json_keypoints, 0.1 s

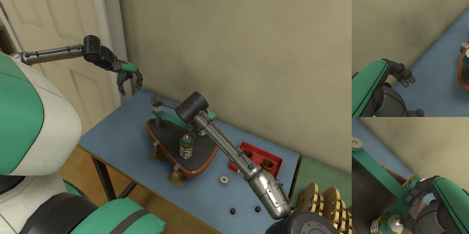R 495 -112 975, 0 0 -100, 99 17 0, 20, tips 16 39 120, 24 74 125, 7 74 126, -10 40 66, -21 39 59. L 545 193 997, 0 0 -100, -97 23 0, 50, tips 15 -14 124, 24 -79 126, 7 -79 125, -10 -40 66, -22 -39 60. Base. Camera 36 -315 1514, 62 37 -69, 53 -85 2
{"right": {"points": [495.2, -111.4, 1095.0, 474.9, -115.4, 975.1, 514.6, -108.5, 974.9], "thumb": [15.5, 38.7, 119.7], "index": [23.7, 74.0, 125.1], "middle": [6.6, 74.2, 125.6], "ring": [-9.6, 40.3, 65.9], "little": [-21.5, 39.2, 59.3]}, "left": {"points": [544.5, 192.7, 1116.5, 510.8, 201.2, 996.5, 578.6, 185.2, 996.6], "thumb": [15.2, -14.5, 124.5], "index": [23.8, -79.2, 125.5], "middle": [6.6, -79.1, 124.7], "ring": [-9.7, -40.2, 65.8], "little": [-21.5, -39.2, 59.5]}, "base": [0.0, 0.0, 0.000]}

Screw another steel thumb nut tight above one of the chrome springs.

{"right": {"points": [475.2, -101.7, 1091.6, 442.8, -108.3, 972.0, 505.2, -96.8, 971.2], "thumb": [8.5, 13.7, 123.7], "index": [23.6, 73.3, 125.1], "ring": [-9.6, 40.4, 66.1], "little": [-21.4, 39.2, 59.3]}, "left": {"points": [542.6, 193.4, 1117.6, 509.1, 201.8, 997.5, 577.2, 185.7, 997.8], "thumb": [15.1, -13.7, 124.3], "index": [23.9, -78.8, 125.1], "middle": [6.5, -79.4, 124.6], "ring": [-9.8, -40.0, 65.1], "little": [-21.3, -39.3, 59.6]}, "base": [0.0, -0.2, 0.000]}
